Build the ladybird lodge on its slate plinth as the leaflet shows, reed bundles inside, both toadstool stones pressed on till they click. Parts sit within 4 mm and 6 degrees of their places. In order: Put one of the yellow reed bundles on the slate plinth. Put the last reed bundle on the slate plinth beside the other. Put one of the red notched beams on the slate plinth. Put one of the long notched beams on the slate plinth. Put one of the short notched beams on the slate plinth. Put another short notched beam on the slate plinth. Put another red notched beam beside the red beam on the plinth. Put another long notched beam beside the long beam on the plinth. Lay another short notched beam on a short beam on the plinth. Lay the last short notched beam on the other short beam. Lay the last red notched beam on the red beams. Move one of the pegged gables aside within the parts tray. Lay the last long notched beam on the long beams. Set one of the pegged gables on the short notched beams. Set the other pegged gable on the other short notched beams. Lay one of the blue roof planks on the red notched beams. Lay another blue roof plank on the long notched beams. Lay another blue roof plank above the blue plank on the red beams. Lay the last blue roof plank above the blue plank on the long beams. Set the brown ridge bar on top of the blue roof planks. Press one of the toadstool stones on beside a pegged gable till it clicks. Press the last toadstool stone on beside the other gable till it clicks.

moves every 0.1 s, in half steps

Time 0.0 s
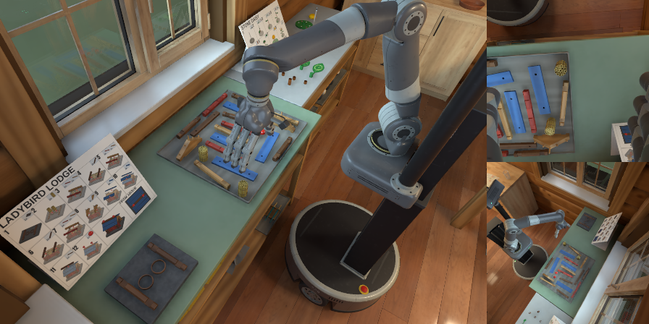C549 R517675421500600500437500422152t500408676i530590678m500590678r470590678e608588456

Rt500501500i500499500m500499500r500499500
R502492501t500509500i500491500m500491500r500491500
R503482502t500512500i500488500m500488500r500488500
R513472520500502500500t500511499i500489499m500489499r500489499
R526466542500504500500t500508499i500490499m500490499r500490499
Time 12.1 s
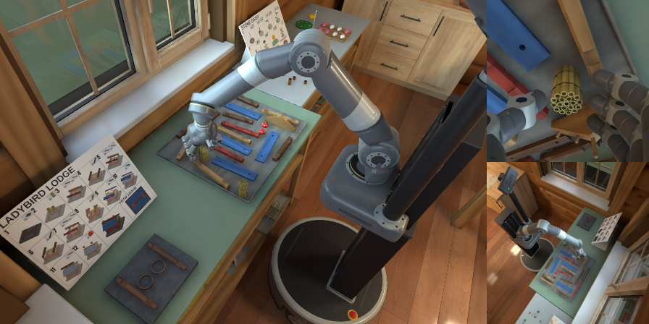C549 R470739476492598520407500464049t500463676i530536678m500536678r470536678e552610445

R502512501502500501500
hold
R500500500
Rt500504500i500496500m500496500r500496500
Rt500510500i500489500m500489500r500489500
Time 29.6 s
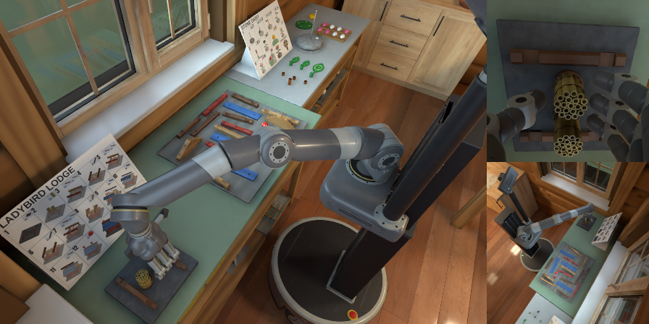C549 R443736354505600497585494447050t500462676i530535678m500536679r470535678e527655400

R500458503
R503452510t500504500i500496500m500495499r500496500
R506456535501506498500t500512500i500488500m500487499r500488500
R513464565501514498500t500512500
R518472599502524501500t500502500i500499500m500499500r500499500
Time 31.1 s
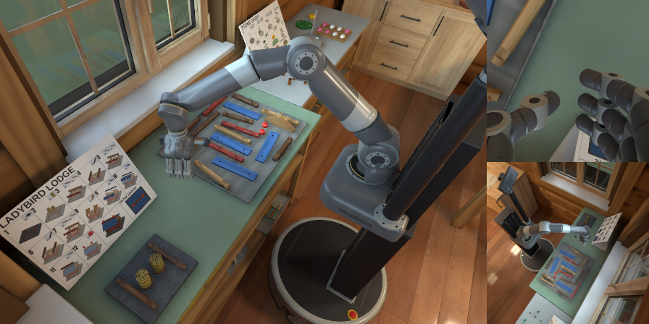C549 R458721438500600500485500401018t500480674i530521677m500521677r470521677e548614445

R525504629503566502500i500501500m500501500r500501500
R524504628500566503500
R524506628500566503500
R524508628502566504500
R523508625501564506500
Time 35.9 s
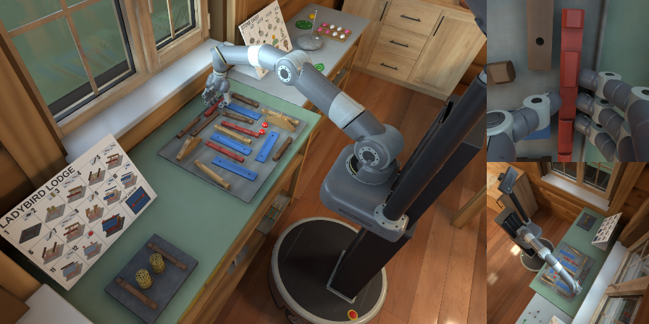C549 R481749564491599506415489552014t500481674i530518677m500518677r470518677e553651492

R501474498
R499460484
R495456464500498500500
R487456430501486498500
R486458399502472497500
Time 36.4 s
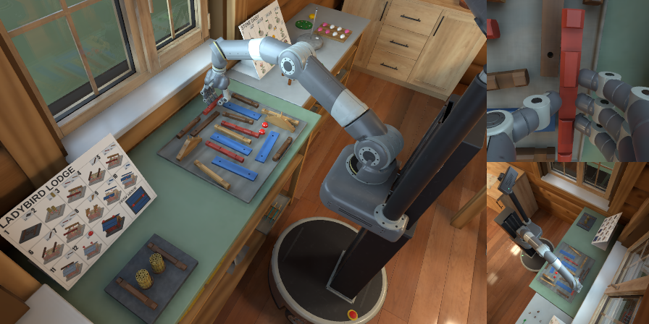C549 R480739555491599506413489548014t500481674i530518677m500518677r470518677e554638487

R483460380504462495500
R482464368502456494500
R480472364500450493500
R480474364500448493500
R481476363502446494500
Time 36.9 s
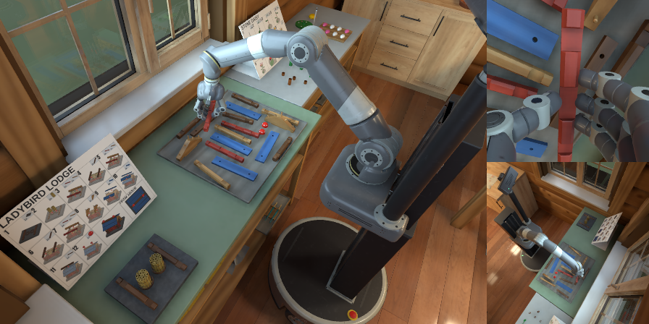C549 R475730520492600505401492507014t500481674i530518677m500518677r470518677e556618470

R482478361502442494500
R481480363500438493500
R479482362500438493500
R478482363500436493500
R481484363499434494500
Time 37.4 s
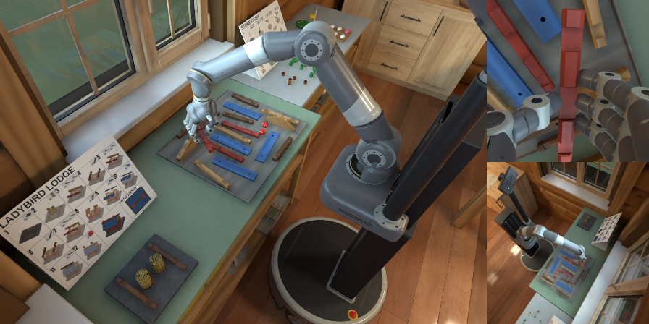C549 R469725482495600504413498450014t500481674i530518677m500518677r470518677e557609457

R481486363499434494500
R481486363499434494500
R479488362499434494500
R480490364498434496500
R480492364498434496500
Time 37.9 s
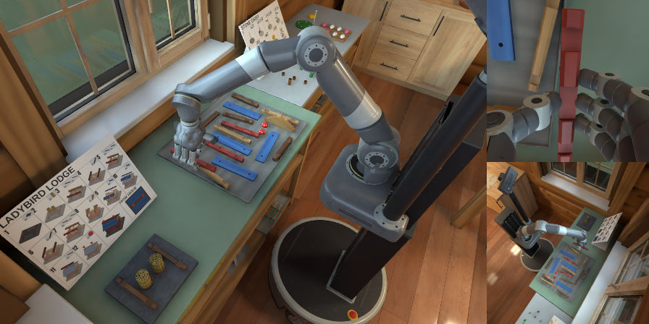C549 R464721444498600501460501408014t500481674i530518677m500518677r470518677e554608447

R481492363498434496500
R480494360498434496500
R479496362497436498500
R479498362497438498500
R481498363497440498500
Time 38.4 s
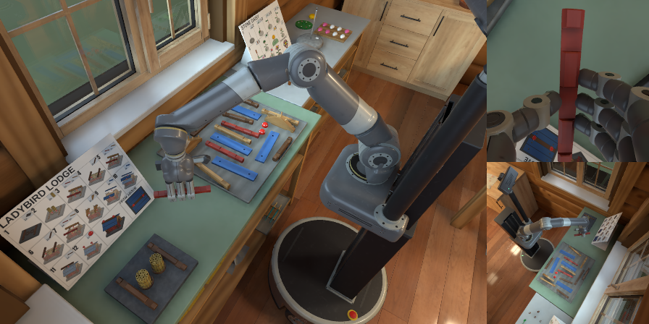C549 R459720406502600500521499402014t500481674i530518677m500518677r470518677e545614435

R482500361496440499500
R481504363496442499500
R479508362497448500500
R479512362497452500500
R481520366496454499500
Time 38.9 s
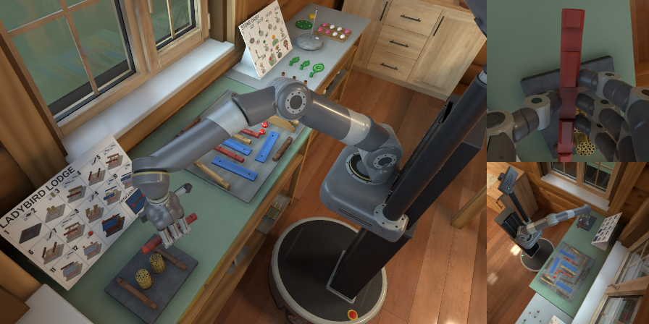C549 R454721367504600498568496427014t500481674i530518677m500518677r470518677e535629416

R482526374496458499500
R484536395497470500500
R489540419499480502500
R492536454498490503500
R496528482
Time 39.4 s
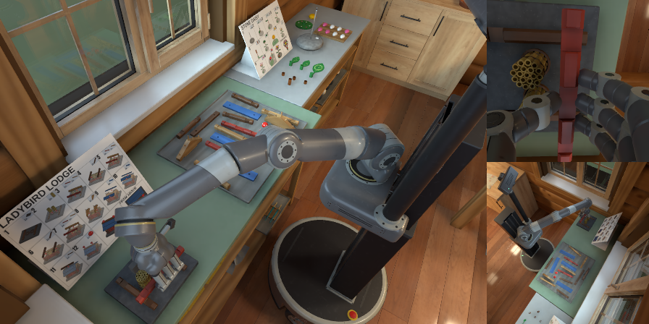C549 R451731342505600498585494447014t500481674i530518677m500518677r470518677e530650395

R497514498499500502500
hold
hold
hold
hold
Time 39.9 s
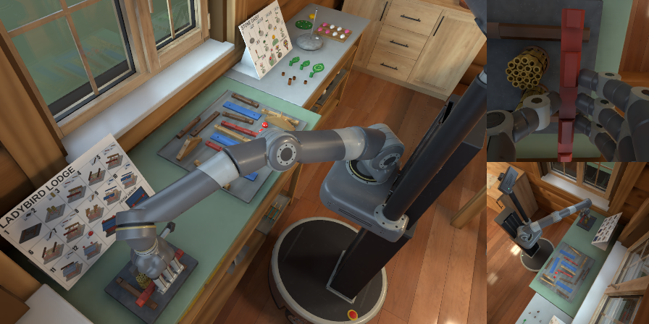C549 R450732341505600497585494447014t500481674i530518677m500518677r470518677e530651395

hold
R504510501
R506522502498500499500
R504536501
R502544501498500499500
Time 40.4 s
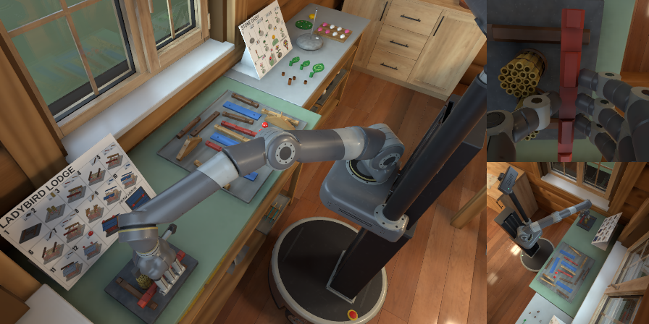C549 R451737341505600497585494447014t500481674i530518677m500518677r470518677e530652396

R502540501
R502528501t500523490
R500518500
R501514498
hold
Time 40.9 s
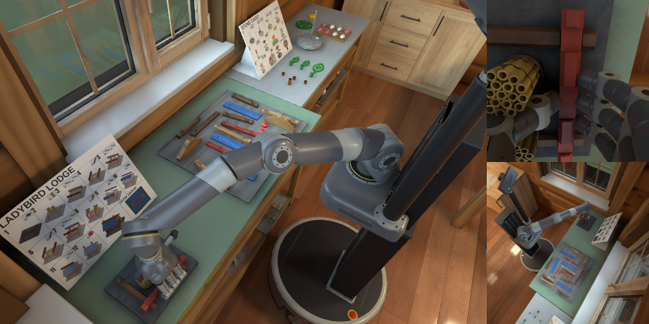C549 R451745341506600496585493447014t500481674i530518677m500518677r470518677e529655396

hold
hold
Rt500512496i500493498m500493498r500493498
Rt500501500i500499500m500499500r500499500
Rt500499500i500502500m500501500r500501500
R500504500t500498500i500503500m500503500r500503500
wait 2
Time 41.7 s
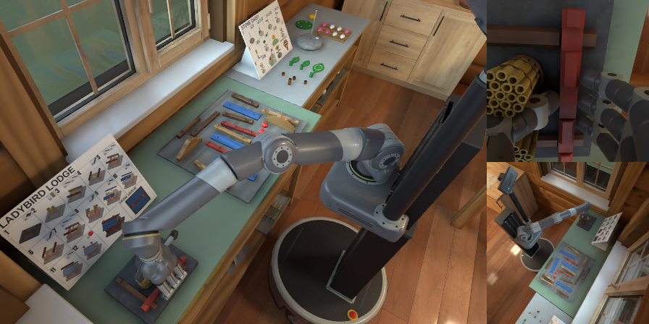C549 R451745341506600496585493447019t500479675i530521678m500521678r470521678e529655396

Rt500498500
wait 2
Rt500498500
hold
Rt500497501
Rt500497501
R499494502
R499482502
R500462500t500499501
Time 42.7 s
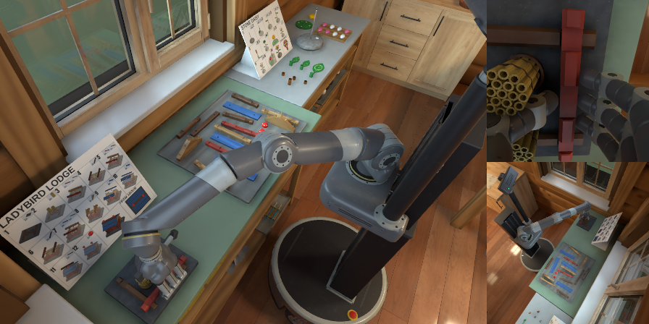C549 R451743341506600496585493447022t500476675i530521678m500521678r470521678e529655396

R502440501t500501500
R507432508t500502500i500499500m500499500r500499500
R513436520500502500500i500501500m500501500r500501500
R524446538500506500500t500500501e511432551
R537456558501510498500
